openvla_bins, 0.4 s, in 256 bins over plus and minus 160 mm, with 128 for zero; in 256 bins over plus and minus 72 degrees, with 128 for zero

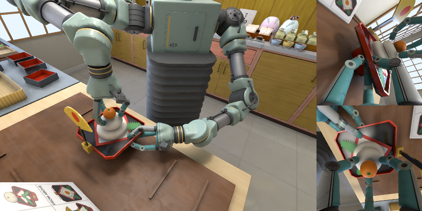R -162 30 518, -5 78 63, -97 10 -21, 55, tips 0 -35 146, 31 18 146, -31 18 146. L -95 115 548, -100 8 2, -7 -77 -63, 1, tips 0 11 144, 8 -4 149, 0 -5 144. Base. Camera 515, 5 -77 -63

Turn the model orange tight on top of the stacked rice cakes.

128 128 128 128 128 128 77 128 132 128 125 126 128 131 126 128 128 128 128 128 128 128 71 128 128 128 128 128 128 128 128 128 128 128 128
